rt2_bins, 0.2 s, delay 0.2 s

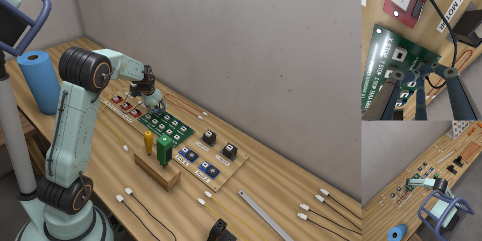R 489 158 904, 33 -1 -94, 94 1 33, 5, tips 0 -2 143, 15 5 145, -13 4 145. Base. Camera -105 -507 1679, 55 48 -69, 68 -73 4

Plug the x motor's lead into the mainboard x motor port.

0 128 128 128 128 128 128 255 128 128 128 128 128 128 128 128 128 128 128 128
